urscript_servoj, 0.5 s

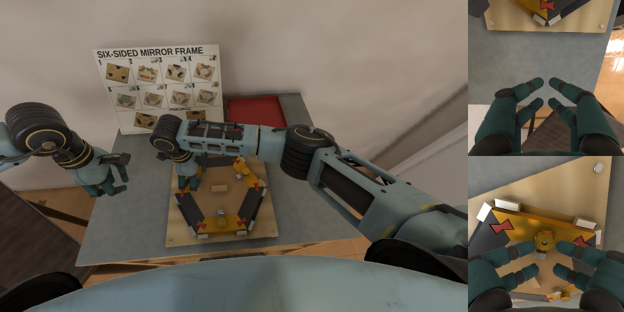R joints 64 -8 -85 72 63 -99 94, 390 90 41, -4 -15 -99, 96 -27 0, 24, tips 18 -21 108, 19 20 108, -19 17 107, -19 -18 107. L joints 117 83 -124 135 -93 83 -128, 341 290 140, 0 0 -100, -100 -1 0, 7, tips 19 12 131, 19 -11 131, -19 -12 131, -19 11 131. Torso joints 752. Base. Head -5 58. Camera 122 -4 587, 53 -5 -85, -9 -100 0
servoj([1.1100, -0.1346, -1.4769, 1.2549, 1.0985, -1.7220, 1.6427]) # right
rq_move(200) # right
set_thumb([0.018, -0.021, 0.108]) # right
set_index([0.019, 0.020, 0.108]) # right
set_middle([-0.019, 0.017, 0.107]) # right
set_ring([-0.019, -0.018, 0.107]) # right
servoj([2.0451, 1.4569, -2.1651, 2.3608, -1.6239, 1.4440, -2.2370]) # left
rq_move(239) # left
set_thumb([0.019, 0.012, 0.131]) # left
set_index([0.019, -0.011, 0.131]) # left
set_middle([-0.019, -0.012, 0.131]) # left
set_ring([-0.019, 0.011, 0.131]) # left
set_torso([0.752])
set_base([0.000, 0.000, 0.0000])
set_head([-0.0882, 1.0118])

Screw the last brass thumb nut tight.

servoj([1.2459, -0.1030, -1.6454, 1.3375, 1.1265, -1.5339, 0.5039]) # right
rq_move(198) # right
set_thumb([0.018, -0.021, 0.109]) # right
set_index([0.019, 0.021, 0.109]) # right
set_middle([-0.019, 0.021, 0.109]) # right
set_ring([-0.019, -0.021, 0.109]) # right
servoj([2.0438, 1.4569, -2.1662, 2.3609, -1.6256, 1.4424, -2.2367]) # left
rq_move(238) # left
set_index([0.019, -0.012, 0.131]) # left
set_ring([-0.019, 0.012, 0.131]) # left
set_base([0.000, 0.000, -0.0001])
